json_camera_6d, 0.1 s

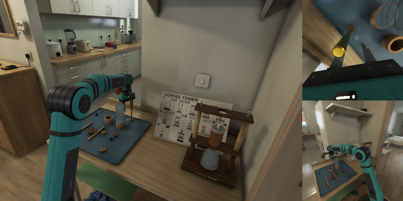R -171 62 1194, 0 90 43, -76 28 -59, 53. Base. Camera 676, 4 -90 -44
{"arm": {"position": [-0.171, 0.062, 1.194], "rotation": [0.653, 0.321, -0.686, -0.757, 0.282, -0.589], "gripper": 0.053}, "base": [0.000, 0.000, 0.000]}

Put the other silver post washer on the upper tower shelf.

{"arm": {"position": [-0.186, 0.103, 1.190], "rotation": [0.642, 0.356, -0.679, -0.766, 0.260, -0.588], "gripper": 0.053}, "base": [0.000, 0.000, 0.000]}
